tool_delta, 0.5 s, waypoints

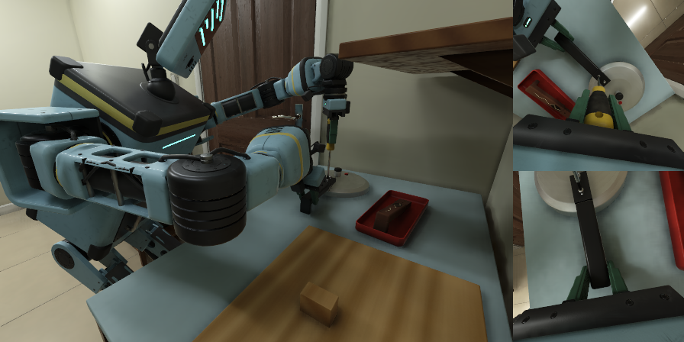R 146 308 616, 29 88 37, 78 0 -62, 32. L 233 152 723, 1 100 1, 11 -1 99, 33. Base. Camera 349, -1 33 94, 100 3 0

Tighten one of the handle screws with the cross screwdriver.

R500500500500500500468 L500500495500500389467 B500500500
